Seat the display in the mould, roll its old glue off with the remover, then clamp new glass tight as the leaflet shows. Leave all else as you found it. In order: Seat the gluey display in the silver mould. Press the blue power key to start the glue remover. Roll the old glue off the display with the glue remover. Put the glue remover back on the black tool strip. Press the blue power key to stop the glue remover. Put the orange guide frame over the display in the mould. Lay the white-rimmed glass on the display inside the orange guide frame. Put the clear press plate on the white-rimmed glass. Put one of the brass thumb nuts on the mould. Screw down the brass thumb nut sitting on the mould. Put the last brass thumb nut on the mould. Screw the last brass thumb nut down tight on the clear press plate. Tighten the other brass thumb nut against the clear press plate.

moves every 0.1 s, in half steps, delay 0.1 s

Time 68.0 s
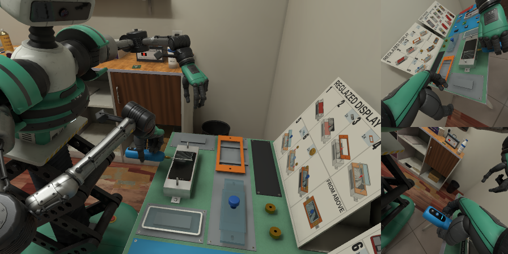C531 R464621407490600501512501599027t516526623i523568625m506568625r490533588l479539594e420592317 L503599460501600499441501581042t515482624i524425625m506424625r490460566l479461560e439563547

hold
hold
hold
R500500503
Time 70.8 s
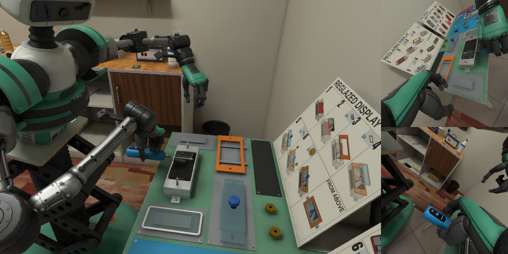C531 R464621408490600501512501599027t516526623i523568625m506568625r490533588l479539594e421592318 L503599460501600499441501581042t515482624i524425625m506424625r490460566l479461560e439563547

hold
hold
hold
R499500502502500504500
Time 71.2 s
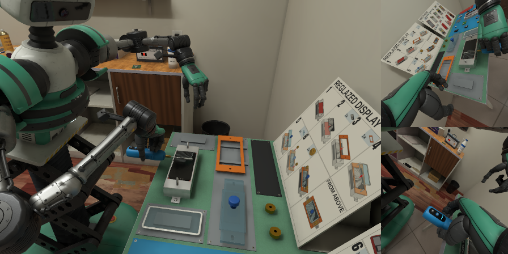C531 R464621408490600501512501599027t516526623i523568625m506568625r490533588l479539594e421592318 L503599460501600499441501581042t515482624i524425625m506424625r490460566l479461560e439563547

hold
R500500503500500506500
R500500503500500506500
R500500503
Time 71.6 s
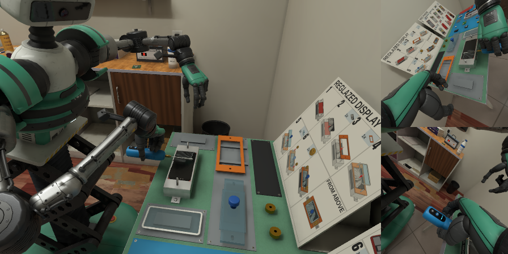C531 R464621408489599501512500599027t515526623i523568625m506567625r490533587l479539594e421592319 L503599460501600499441501581042t515482624i524425625m506424625r490460566l479461560e439563547

Rr500503502
R502500501r501504503
Rr501505504
R500500503r500505507
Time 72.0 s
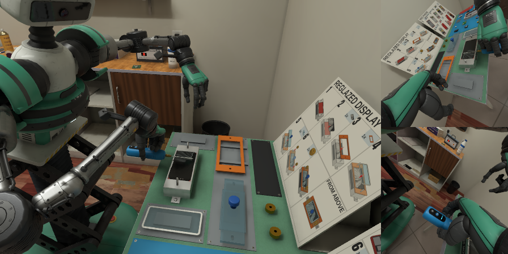C531 R464621409488599501512500599027t515526623i523568625m506568625r491534586l479539594e422593319 L503599460501600499441501581042t515482624i524425625m506424625r490460566l479461560e439563547

hold
Rr498503507
R499500502
R500500503
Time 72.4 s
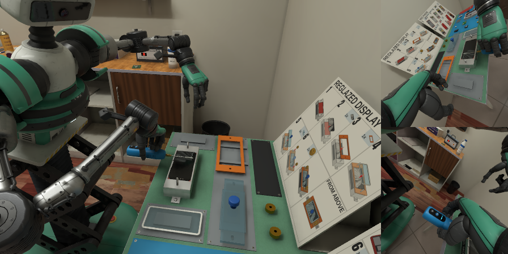C531 R464621409488599501512500599027t515526623i523568625m506568625r491535587l479539594e422593319 L503599460501600499441501581042t515482624i524425625m506424625r490460566l479461560e439563547

hold
R500500503
hold
hold
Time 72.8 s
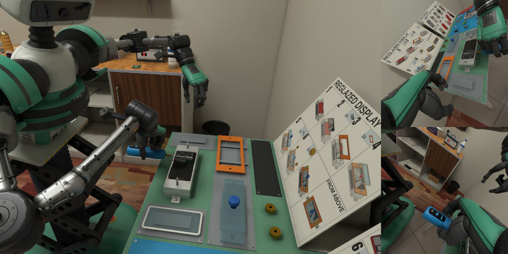C531 R464620410488599501513500599027t515526623i523568625m506568625r491534587l479539594e422593319 L503599460501600499441501581042t515482624i524425625m506424625r490460566l479461560e439563547

R500500503
hold
hold
R499502502
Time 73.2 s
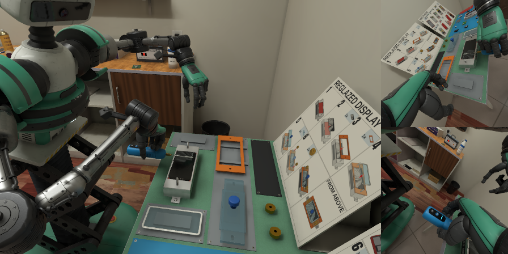C531 R464620410488599501512500599027t515526623i523568625m506568625r491534587l479539594e422593320 L503599460501600499441501581042t515482624i524425625m506424625r490460566l479461560e439563547

hold
R500500503
R500500503
R500500503
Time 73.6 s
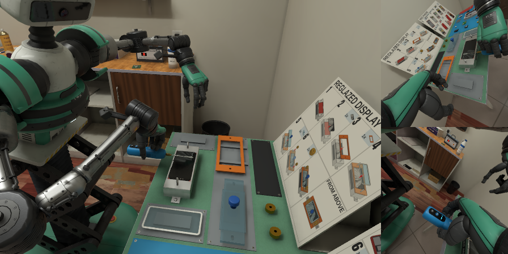C531 R464620410488599501512500599027t515526623i523568625m506568625r491534587l479539594e423593320 L503599460501600499441501581042t515482624i524425625m506424625r490460566l479461560e439563547

hold
R500500503
hold
hold
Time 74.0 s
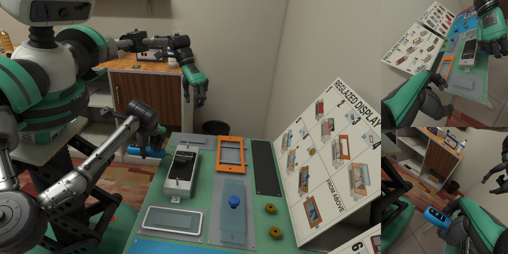C531 R464621411488599501512500599027t515526623i523568625m506568625r491534587l479539594e423593320 L503599460501600499441501581042t515482624i524425625m506424625r490460566l479461560e439563547

R499500502
hold
R500500503
R500500503
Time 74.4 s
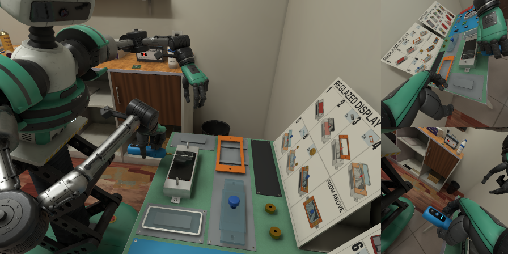C531 R464620411488599501512500599027t515526623i523568625m506568625r491534587l479539594e423593320 L503599460501600499441501581042t515482624i524425625m506424625r490460566l479461560e439563547

hold
R499502502
R500502503
hold
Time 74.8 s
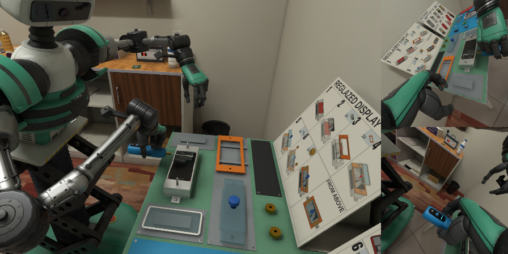C531 R464621411488599501512500599027t515526623i523568625m506568625r491534587l479539594e424593321 L503599460501600499441501581042t515482624i524425625m506424625r490460566l479461560e439563547

R500500503
hold
R500500503
hold
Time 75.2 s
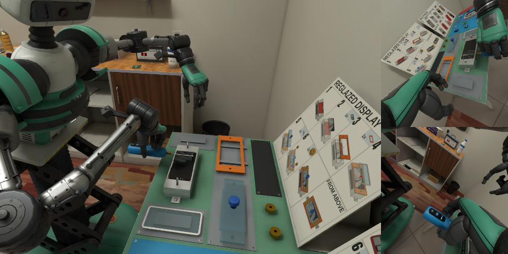C531 R464621412488599501513500599027t515526623i523568625m506568625r491534587l479539594e424593321 L503599460501600499441501581042t515482624i524425625m506424625r490460566l479461560e439563547

R500500503
hold
R499500502
R499500502
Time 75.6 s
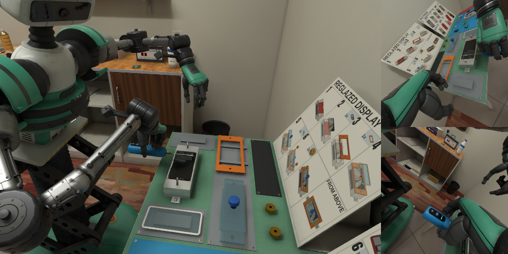C531 R464620412488599501512500599027t515526623i523568625m506568625r491534587l479539594e424594321 L503599460501600499441501581042t515482624i524425625m506424625r490460566l479461560e439563547

hold
R500502503
R500502503
R500500503
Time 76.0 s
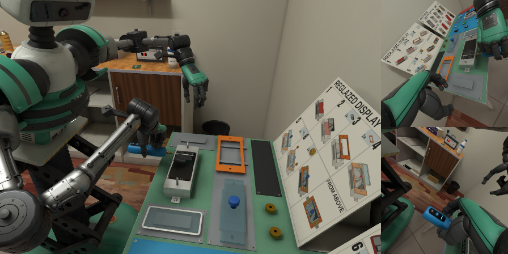C531 R464621413488599501512500599027t515526623i523568625m506568625r491534587l479539594e424594322 L503599460501600499441501581042t515482624i524425625m506424625r490460566l479461560e439563547

R500500503
hold
hold
R499500502
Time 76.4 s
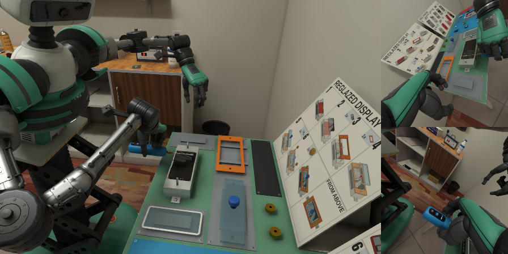C531 R465621413488599501512500599027t515526623i523568625m506568625r491534587l479539594e425594322 L503599460501600499441501581042t515482624i524425625m506424625r490460566l479461560e439563547

R500500503
hold
hold
R499500502
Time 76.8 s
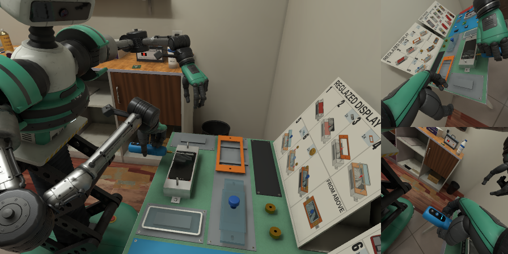C531 R465620414488599501512500599027t515526623i523568625m506568625r491534587l479539594e425594322 L503599460501600499441501581042t515482624i524425625m506424625r490460566l479461560e439563547

hold
R500500503
hold
hold
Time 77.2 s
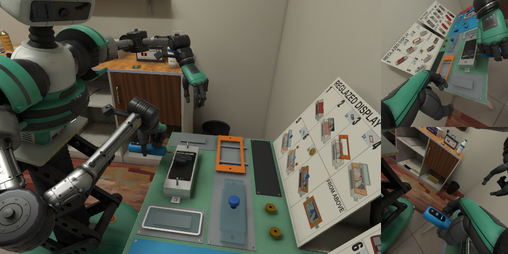C531 R465620414488599501512500599027t515526623i523568625m506568625r491534587l479539594e425594322 L503599460501600499441501581042t515482624i524425625m506424625r490460566l479461560e439563547

hold
R499502502
hold
hold
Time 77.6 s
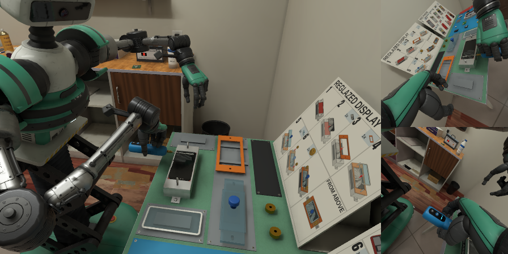C531 R465621414488599501512500599027t515526623i523568625m506568625r491534587l479539594e425594322 L503599460501600499441501581042t515482624i524425625m506424625r490460566l479461560e439563547

R500500503
hold
R500500503
hold
